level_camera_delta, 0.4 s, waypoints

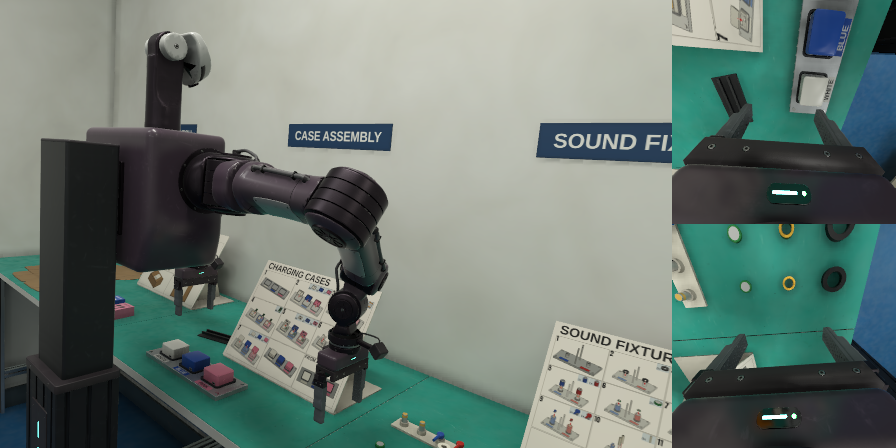R 45 467 872, 0 100 0, -64 0 -77, 110. L -368 420 1264, 0 100 0, -66 0 -75, 90. Base. Camera 550, 1 12 99, 100 -8 0

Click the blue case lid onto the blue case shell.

done
